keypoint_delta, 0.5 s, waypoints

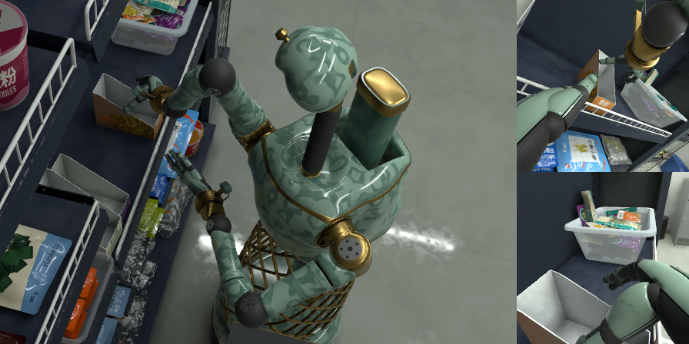R -162 1244 1085, -70 69 16, 23 1 97, 81, tips 13 -11 103, 18 89 104, 3 90 105. L 21 1270 925, 30 10 95, 95 -11 -28, 23, tips 46 -87 62, 22 -117 86, 4 -129 86. Camera 1358, 10 81 57, 99 -12 0

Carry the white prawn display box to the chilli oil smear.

R495468501511512500513511500t500500500i500500500m500500500 L500500500504499498496500501t500500500i501496495m500500500
